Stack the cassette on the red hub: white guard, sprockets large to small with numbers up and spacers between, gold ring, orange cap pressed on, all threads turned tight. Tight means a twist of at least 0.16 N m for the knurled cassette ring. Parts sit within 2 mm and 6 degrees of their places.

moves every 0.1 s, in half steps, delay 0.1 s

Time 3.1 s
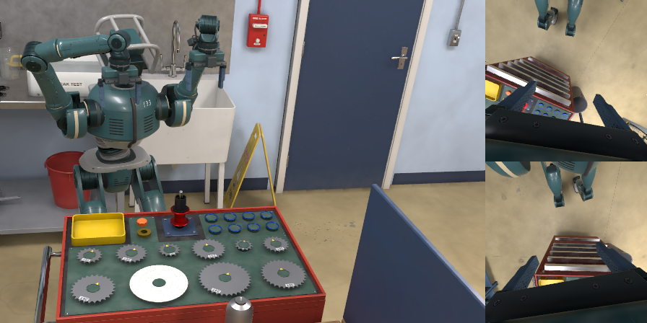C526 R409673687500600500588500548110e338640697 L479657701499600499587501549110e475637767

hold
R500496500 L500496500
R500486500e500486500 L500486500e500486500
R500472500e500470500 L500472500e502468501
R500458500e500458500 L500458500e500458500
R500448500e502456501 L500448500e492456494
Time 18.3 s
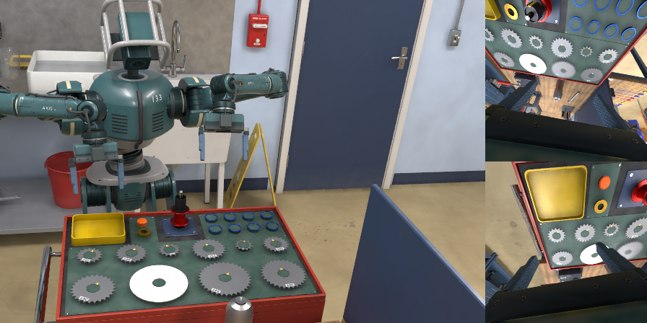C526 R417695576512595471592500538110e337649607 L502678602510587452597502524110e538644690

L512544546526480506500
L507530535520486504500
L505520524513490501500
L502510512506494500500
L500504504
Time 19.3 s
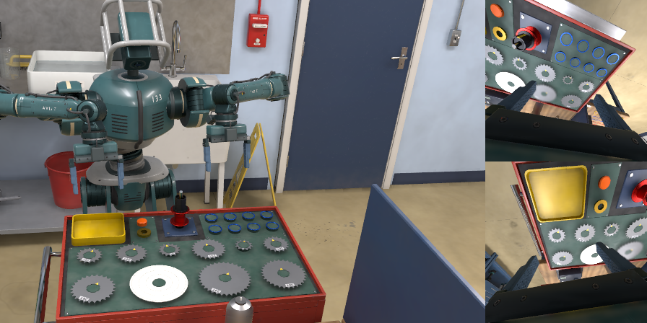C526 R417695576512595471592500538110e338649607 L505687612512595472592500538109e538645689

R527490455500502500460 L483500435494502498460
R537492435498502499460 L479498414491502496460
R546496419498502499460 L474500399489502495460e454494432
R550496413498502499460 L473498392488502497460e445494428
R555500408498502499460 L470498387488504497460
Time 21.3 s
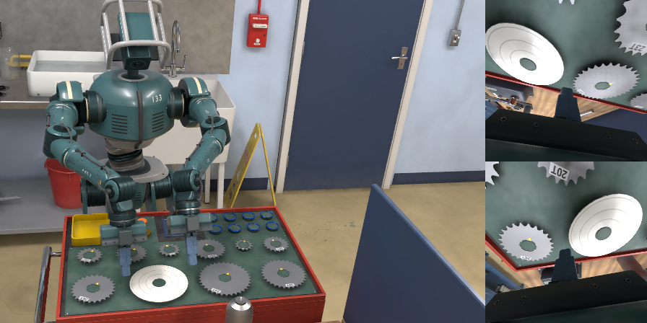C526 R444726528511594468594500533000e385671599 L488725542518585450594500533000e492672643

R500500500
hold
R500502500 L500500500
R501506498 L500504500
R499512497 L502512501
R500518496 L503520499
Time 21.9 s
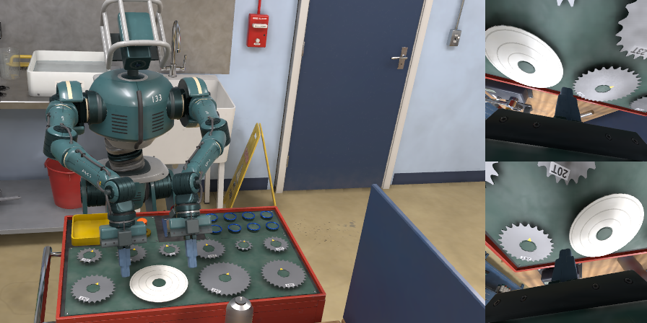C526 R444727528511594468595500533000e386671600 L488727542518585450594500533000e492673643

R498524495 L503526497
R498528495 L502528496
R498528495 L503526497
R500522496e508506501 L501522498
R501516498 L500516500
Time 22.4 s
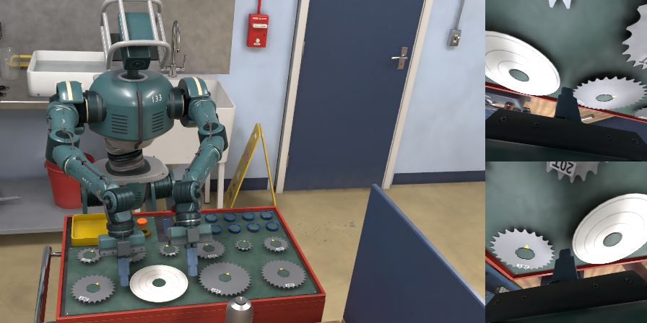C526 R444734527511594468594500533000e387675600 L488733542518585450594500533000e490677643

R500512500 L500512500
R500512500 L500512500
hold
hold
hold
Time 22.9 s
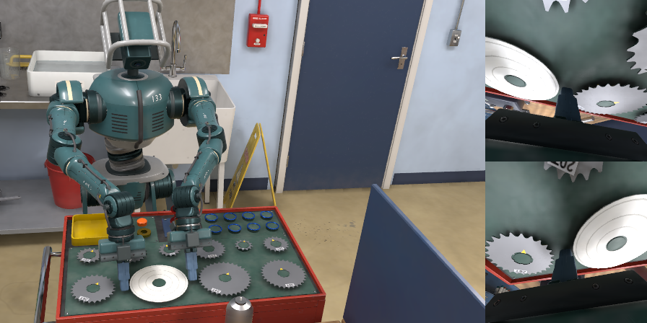C526 R444736527511594468594500533000e388676600 L488736541518585450594500533000e490678642

R504498502 L496498498501500503500
R506498502 L494498500
R507498503 L494500500
R507500503 L494500498
R507500503 L493500497
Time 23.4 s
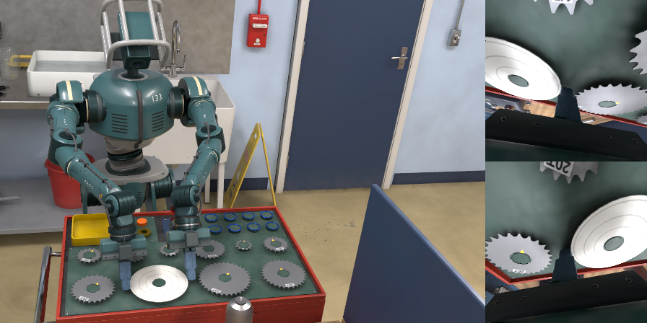C526 R445736527511594467594500533000e389676600 L487735541517585450594501533000e488678642

R507502503 L490500498
R509502504 L490500498
R509500506 L490498498
R509488510 L490486503
R509470515501498498500 L490470509
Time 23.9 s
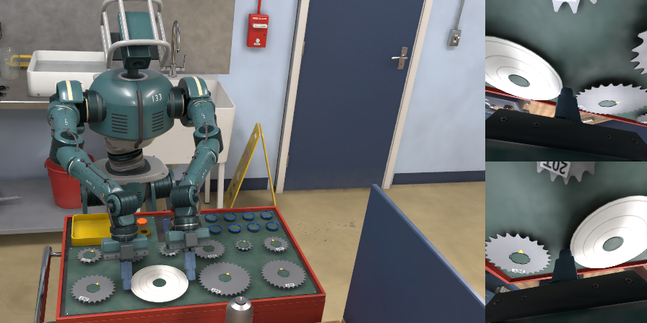C526 R445735527510594467595501532000e389675600 L487734541518585451594500534000e488678642

R510446530 L492448525
R512430546 L492432540e570436524
R511416558e454438496 L493418553e573424532
R512412567e459434501 L494412562e569426539
R512416576 L496416569e566432546
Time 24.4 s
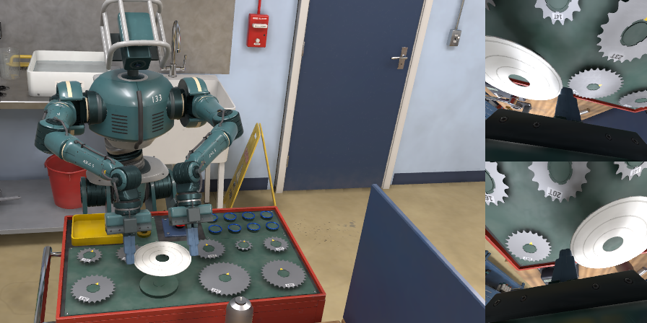C526 R446717538510594467595501533000e378662599 L488716552518585450594500534000e505662649

R514426583 L496426578
R514438594501498498500 L498440590
R514450603 L499452599
R513468611e477462510 L498468605e562462566
R513480611e485466509 L500480606
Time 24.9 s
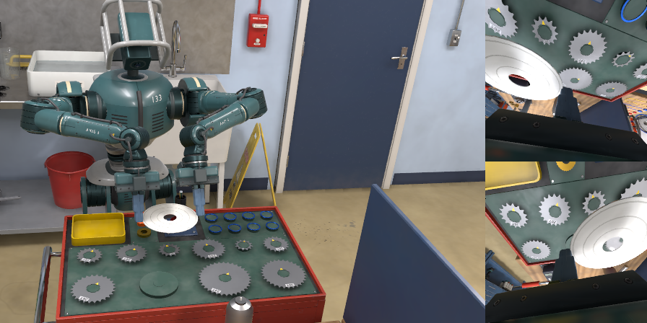C526 R448703562511594467594501533000e370651601 L489702576518585450594500534000e522649664

R514490614e492472510 L499490610
R514496614e499478508 L501496610
R514500616e505480509 L501500610
R511502610e512482507 L501504604
R511520591e516492504 L500520586
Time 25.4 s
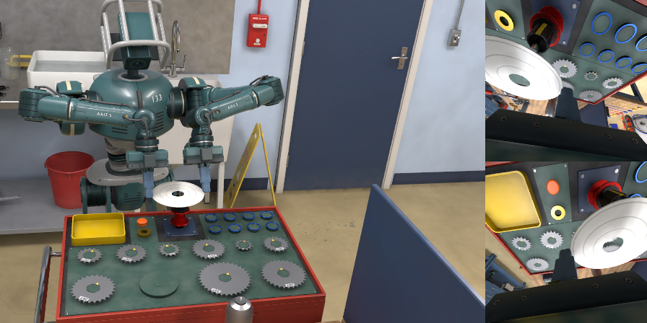C526 R450702590511594467594501533000e370645603 L491701604518585450594500534000e535646683

R509536564 L499536562
R507542535 L496544531
R506534513 L494536509
R505522504 L493520501
L493508501
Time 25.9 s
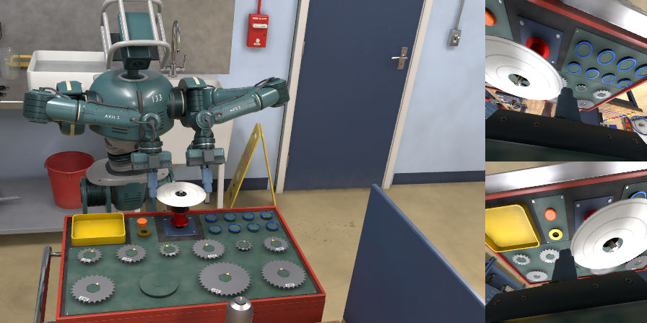C526 R451710599511594467594501533000e372646602 L492709612518585450594500534000e538649687

hold
hold
R504502502 L494504500
R504506502 L494506500
R506508502 L494506500
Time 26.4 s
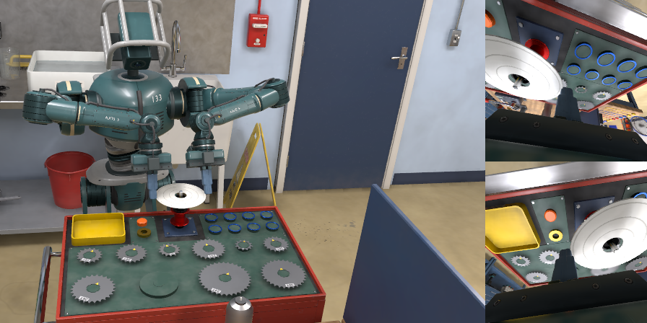C526 R451711599511594467594501533000e372647602 L492710612518585451594500534000e539650687

R506506502 L494506500
R504504502 L494506500
R504504502
L494504500
R506502502 L494504500
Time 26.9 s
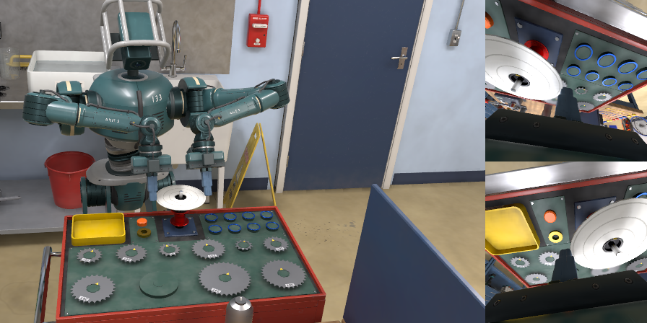C526 R451712599511594467594501533000e372648602 L492711612518585450594500534000e539650686

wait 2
R504500502
hold
R504502502 L494502500
R504510502 L494510500
R506520502 L494520500
R506528502 L494528500
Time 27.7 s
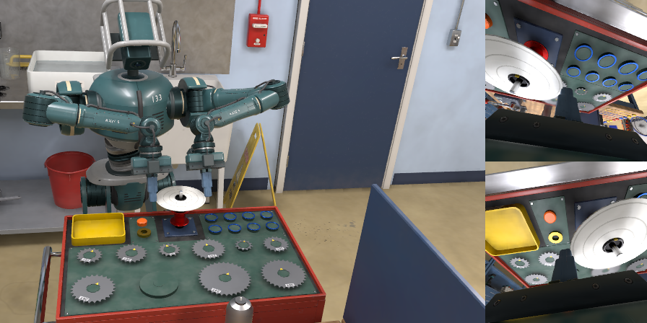C526 R451714599511594467594501533000e373649602 L492713612518585451594500534000e539652686

R504530502 L494532500
R504528502 L494530500
R504522502 L493522501
R500514500 L499512502
R494504500 L503506503e503498508
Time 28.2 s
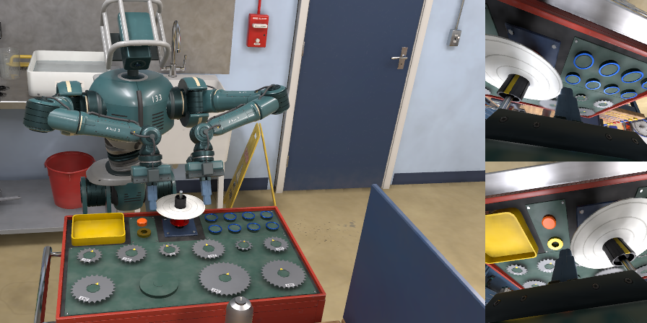C526 R451721599511594467594501533000e373652601 L492720612518585451594500534000e539655685

R490500498 L509502504
R489498495 L512498503
R494488487500502500500e492488503 L509488495
R499474476 L505476483
R507468451498502499500 L504472458500502500500
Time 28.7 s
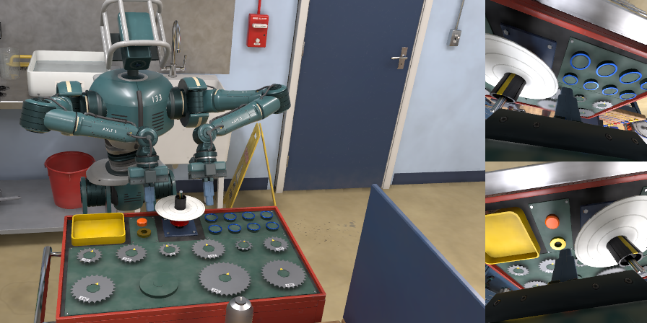C526 R449719597511594467594500533000e371650601 L494718612517585450594501533000e540654686

R510474422496504498500 L505474433500504500500
R513482399 L508480411500504500500
R514488391498504499500e514510497 L510486401498504499500e467496448
R515492388496504498500e522512498 L510492396498504499500e463500442
R517496388496504500500e531518498 L512496397e459508440
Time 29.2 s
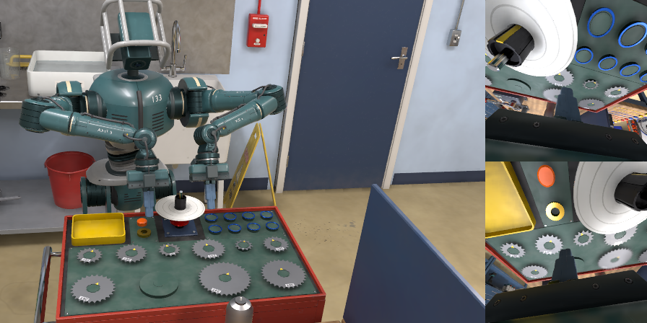C526 R452713574511593465596500530000e372652600 L496713591515585450595501530000e533653675

R516500386496504500500e539524499 L512498395500504500500e456516439
R516504386496504498500e546528499 L510500394e451520439
R515512389494504498500e553534502 L510502394498504499500e446524437
R515520400496504498500e564536507 L511506399498504499500
R513536415496504498500 L511514403498504499500
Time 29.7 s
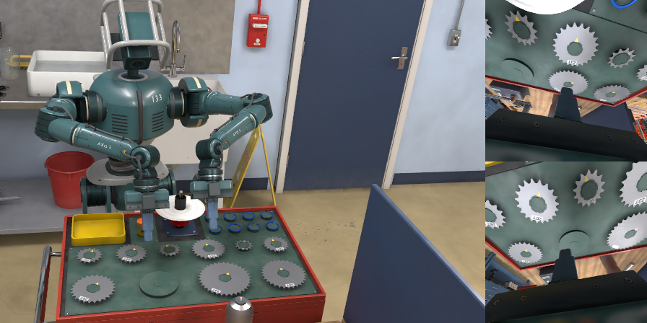C526 R455715544510592462597501526000e386661601 L499713564514585449596500527000e519658659

R513550432 L510522407
R508550460 L507538423499502497500
R503538482 L506548442499502497500
R502520494 L505544467
L502534486
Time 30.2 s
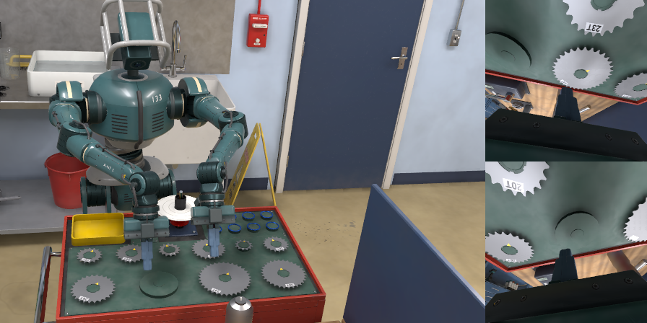C526 R457725532510592461597500525000e395670603 L501721544513585449597500525000e502670646

L502520496
hold
hold
hold
R500500500
B500504500
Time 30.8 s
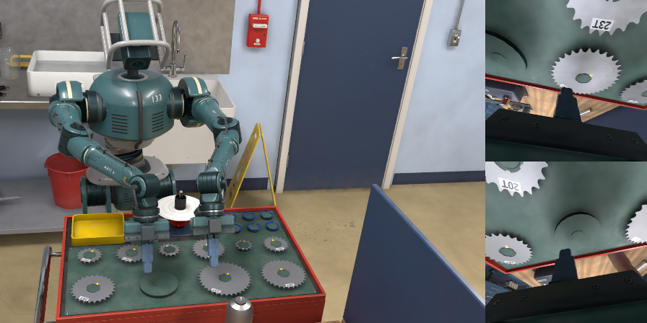C526 R457726532510591461597500525000e395670603 L501725543513585449597500525000e501672646

B502511500
B503518500
B505525500
B505529500
B506533499
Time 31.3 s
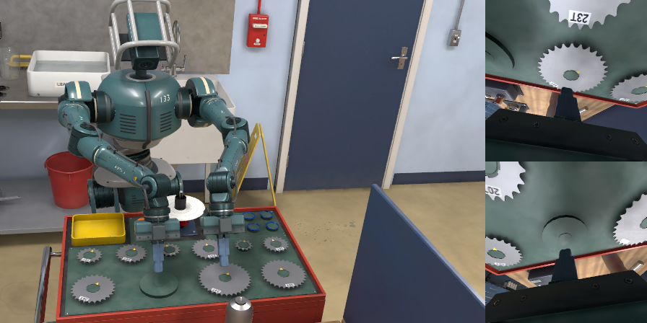C526 R467726534510591461597500525000e405670605 L511725546513585449597500525000e511672648

B506534499
B506533500
B505529500
B504524500
B503518500
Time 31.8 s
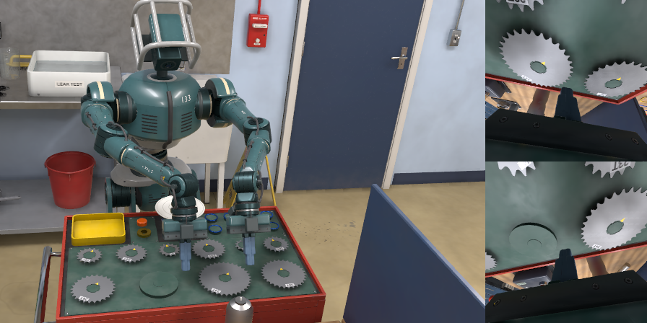C526 R483726538510591461597501525000e421670609 L527725549513585449597500525000e527672652

B502511500
hold
hold
R498506499 L498506499 B500500500
R500512500 L500512500
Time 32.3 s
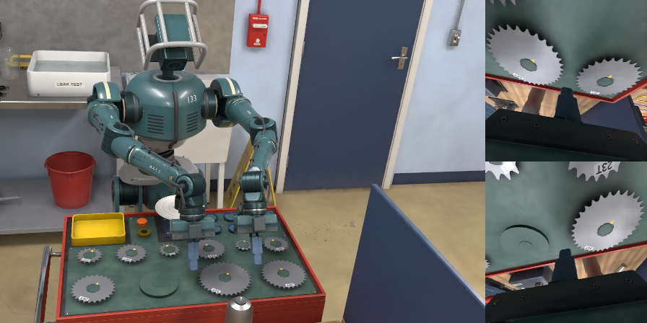C526 R486726538510591461597500525000e424670609 L530725549513585449597500524000e530672652

R504520500 L500522500
R502526501 L498528499
R500530500 L496530499
R501530498 L501528498
R503524499 L500524500
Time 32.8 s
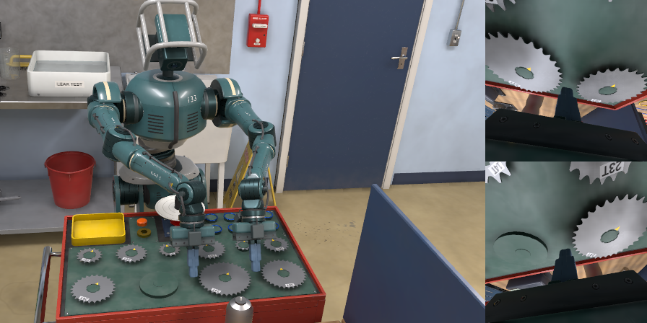C526 R486732538510591461597500525000e425674609 L530732549513585449597500525000e529676652

R500518500 L500520500
R498512499 L498514499
R500510500 L498510499
hold
R500502500
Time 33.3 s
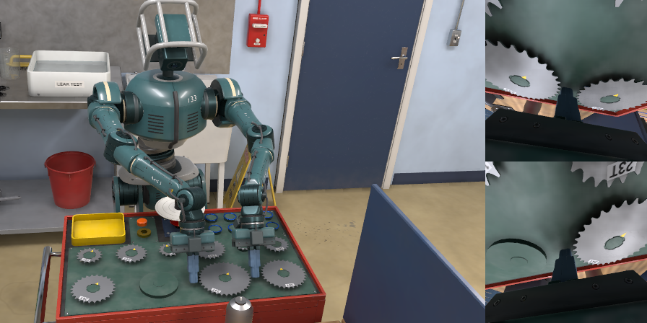C526 R487736538510591461597500525000e426676610 L530736549513585449597500524000e528678652

hold
hold
R504500501501500498500
R507500503 L497502501
R509502504 L494502500
R509502504 L494500500
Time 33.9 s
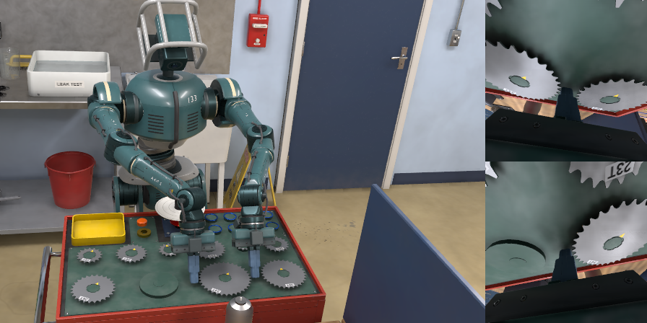C526 R487736539510591461597500525000e426676610 L529736549513585449597500525000e528678652

R508500501 L493500497
R508498501 L491500496
R509498504 L490500498499500502500
R509496506499500497500 L489498500
R506484507499498497500 L488486504499500502500
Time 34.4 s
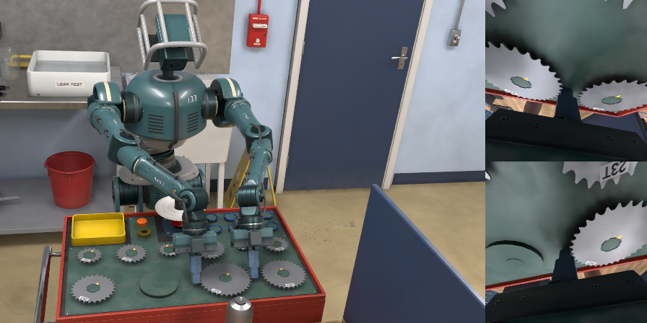C526 R488736539509591461597500524000e428676610 L529736549514585449597499526000e528678651

R503468508 L484468509
R499448519501492498500 L476448523501496503500
R493430529501488498500e445446482 L469432539501492503500e539438520
R488416536499486497500e435438485 L461420549499488502500e540426525
R485414542501484498500e437440490 L459416554499488502500e532428528
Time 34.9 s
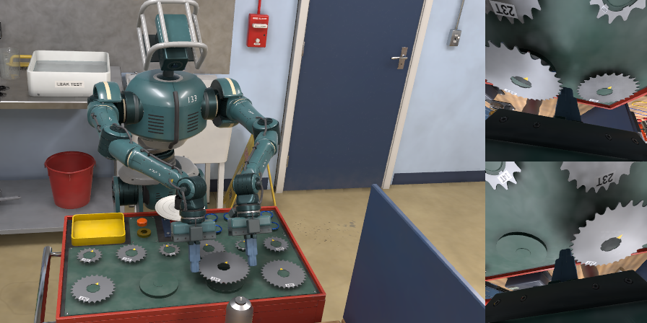C526 R486725542511591461596501529000e417666607 L526724555517585450595499531000e536666655

R485416543501482498500 L455418559499486504500
R481422546501480498500 L453422563500486504500
R478430554501480496500 L448430570501484503500
R475440561501478496500 L443442576499482502500e507444525
R471454566501478498500 L439456583499482504500e504448523
